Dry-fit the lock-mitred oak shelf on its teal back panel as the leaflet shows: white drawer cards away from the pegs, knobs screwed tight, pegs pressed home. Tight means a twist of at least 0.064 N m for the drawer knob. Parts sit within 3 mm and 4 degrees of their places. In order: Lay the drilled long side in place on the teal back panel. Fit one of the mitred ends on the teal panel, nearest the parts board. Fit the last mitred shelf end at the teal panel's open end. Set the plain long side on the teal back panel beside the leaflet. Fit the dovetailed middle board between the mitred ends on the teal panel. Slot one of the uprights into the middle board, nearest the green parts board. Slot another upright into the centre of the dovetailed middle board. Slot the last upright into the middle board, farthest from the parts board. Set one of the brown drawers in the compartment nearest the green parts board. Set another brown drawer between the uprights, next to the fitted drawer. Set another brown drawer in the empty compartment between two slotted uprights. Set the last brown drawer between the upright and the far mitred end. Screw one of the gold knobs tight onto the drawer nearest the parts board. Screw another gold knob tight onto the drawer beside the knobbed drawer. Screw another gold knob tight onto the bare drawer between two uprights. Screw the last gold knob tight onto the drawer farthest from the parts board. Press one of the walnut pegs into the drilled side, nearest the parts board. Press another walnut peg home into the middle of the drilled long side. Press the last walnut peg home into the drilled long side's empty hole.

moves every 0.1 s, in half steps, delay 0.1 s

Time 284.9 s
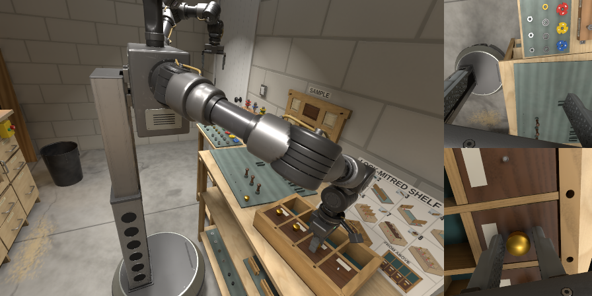C527 R594641363500600500428500430033e548542336 L489537581500600500600500508110e427467585

R500498500502386499500
R499500498500384500500e504486502
R500500500499384498500
R500500500499384498500
R500498500500394500500
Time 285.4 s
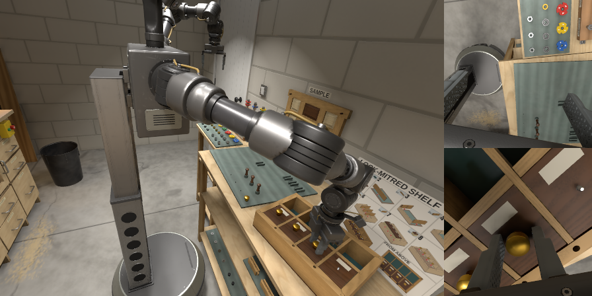C527 R594641363500600500517500401033e549540336 L489537581500600500600500508110e427468585

R500498500500432500500
R500500500500472500500
hold
hold
R500500500500502500488
